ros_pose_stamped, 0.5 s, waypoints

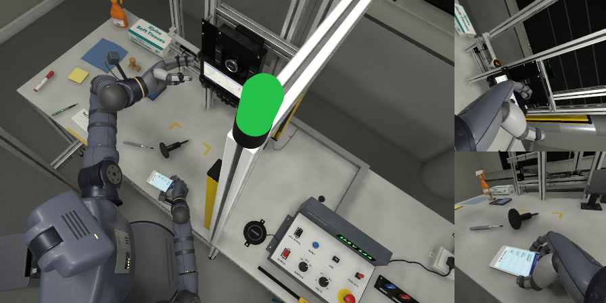R 245 296 13, -54 42 -73, 60 80 2, 41, tips 17 7 124, 15 82 126, 6 44 64, -10 41 58, -21 40 52. L 376 441 626, 99 -10 12, -14 -90 41, 85, tips 15 3 124, 23 -97 125, 6 -97 125, -10 -40 67, -22 -40 59. Camera 345 -106 1317, 14 38 -92, 99 -15 8
right_pose: {position: {x: 0.2449, y: 0.2964, z: 0.0133}, orientation: {x: -0.290, y: -0.884, z: -0.123, w: 0.345}}
right_gripper: {position: 0.0407}
right_thumb: {thumb_x: 0.0173, thumb_y: 0.0073, thumb_z: 0.1244}
right_index: {index_x: 0.0148, index_y: 0.0823, index_z: 0.1255}
right_middle: {middle_x: 0.0063, middle_y: 0.0437, middle_z: 0.0642}
right_ring: {ring_x: -0.0095, ring_y: 0.0407, ring_z: 0.0576}
right_little: {little_x: -0.0214, little_y: 0.0399, little_z: 0.0525}
left_pose: {position: {x: 0.3762, y: 0.4405, z: 0.6262}, orientation: {x: 0.655, y: 0.108, z: 0.721, w: 0.198}}
left_gripper: {position: 0.0853}
left_thumb: {thumb_x: 0.0151, thumb_y: 0.0032, thumb_z: 0.1242}
left_index: {index_x: 0.0232, index_y: -0.0975, index_z: 0.1254}
left_middle: {middle_x: 0.0058, middle_y: -0.0969, middle_z: 0.1253}
left_ring: {ring_x: -0.0098, ring_y: -0.0397, ring_z: 0.0665}
left_little: {little_x: -0.0217, little_y: -0.0395, little_z: 0.0592}

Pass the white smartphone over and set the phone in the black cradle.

right_pose: {position: {x: 0.2451, y: 0.2962, z: 0.0189}, orientation: {x: -0.290, y: -0.885, z: -0.123, w: 0.344}}
right_gripper: {position: 0.0170}
right_thumb: {thumb_x: 0.0159, thumb_y: 0.0214, thumb_z: 0.1235}
right_index: {index_x: 0.0159, index_y: 0.0676, index_z: 0.1239}
right_middle: {middle_x: 0.0063, middle_y: 0.0447, middle_z: 0.0628}
right_ring: {ring_x: -0.0105, ring_y: 0.0418, ring_z: 0.0564}
right_little: {little_x: -0.0212, little_y: 0.0403, little_z: 0.0520}
left_pose: {position: {x: 0.3792, y: 0.4103, z: 0.5604}, orientation: {x: 0.707, y: 0.246, z: 0.629, w: 0.211}}
left_gripper: {position: 0.0818}
left_thumb: {thumb_x: 0.0151, thumb_y: 0.0014, thumb_z: 0.1243}
left_index: {index_x: 0.0237, index_y: -0.0951, index_z: 0.1256}
left_middle: {middle_x: 0.0058, middle_y: -0.0955, middle_z: 0.1253}
left_ring: {ring_x: -0.0098, ring_y: -0.0407, ring_z: 0.0665}
left_little: {little_x: -0.0211, little_y: -0.0395, little_z: 0.0587}
